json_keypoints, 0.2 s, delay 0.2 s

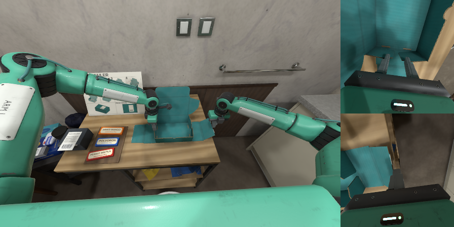R 542 -304 59, 0 1 -100, -1 -100 -1, 0. L 545 66 82, -3 0 -100, -100 5 3, 40. Base. Camera 128 -7 647, 67 -3 -74, -5 -100 0
{"right": {"points": [541.6, -305.1, 179.0, 542.0, -293.9, 59.1, 541.9, -313.9, 59.0]}, "left": {"points": [548.7, 66.0, 201.5, 514.7, 67.6, 82.5, 574.8, 64.7, 80.5]}, "base": [0.0, 0.0, 0.000]}

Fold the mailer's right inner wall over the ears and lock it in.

{"right": {"points": [543.5, -310.0, 187.4, 543.7, -271.6, 73.3, 543.6, -291.1, 68.5]}, "left": {"points": [551.6, 67.9, 184.0, 514.6, 69.4, 65.5, 577.6, 66.4, 62.7]}}
